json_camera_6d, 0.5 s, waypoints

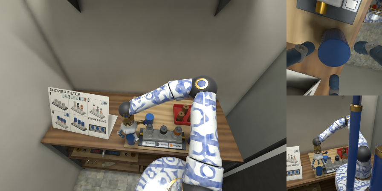R -77 237 757, 0 69 73, -33 69 -65, 69, tips 0 -43 146, 37 21 146, -37 21 147. Base. Head 5 47. Camera 820, 0 -68 -73
{"arm": {"position": [-0.077, 0.237, 0.757], "rotation": [0.946, 0.240, -0.220, -0.325, 0.687, -0.650], "gripper": 0.069, "thumb": [0.000, -0.043, 0.146], "index": [0.037, 0.021, 0.146], "middle": [-0.037, 0.021, 0.147]}, "base": [0.000, 0.000, 0.000], "head": [0.079, 0.822]}

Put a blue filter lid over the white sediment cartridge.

{"arm": {"position": [-0.078, 0.252, 0.774], "rotation": [0.945, 0.241, -0.220, -0.326, 0.687, -0.649], "gripper": 0.056, "thumb": [0.000, -0.035, 0.146], "index": [0.030, 0.018, 0.146], "middle": [-0.030, 0.018, 0.147]}, "base": [0.000, 0.000, 0.000], "head": [0.078, 0.822]}
